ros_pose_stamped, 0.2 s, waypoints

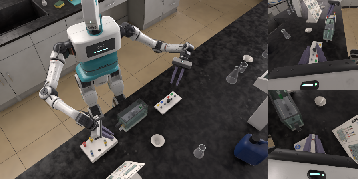R 627 -167 98, 21 49 -85, 92 -39 0, 14. L 509 370 187, 48 -66 -57, -81 -59 0, 28. Base. Camera 1233 -341 1357, -54 30 -79, 47 88 1
right_pose: {position: {x: 0.6273, y: -0.1667, z: 0.0985}, orientation: {x: -0.802, y: -0.530, z: -0.230, w: 0.151}}
right_gripper: {position: 0.0145}
left_pose: {position: {x: 0.5087, y: 0.3699, z: 0.1871}, orientation: {x: 0.789, y: -0.403, z: 0.412, w: 0.210}}
left_gripper: {position: 0.0284}
base: {forward: 0.0000, left: 0.0000, turn_left: 0.000}

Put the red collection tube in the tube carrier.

right_pose: {position: {x: 0.6273, y: -0.1668, z: 0.1227}, orientation: {x: -0.802, y: -0.529, z: -0.230, w: 0.151}}
right_gripper: {position: 0.0000}
left_pose: {position: {x: 0.5087, y: 0.3695, z: 0.1869}, orientation: {x: 0.789, y: -0.403, z: 0.412, w: 0.211}}
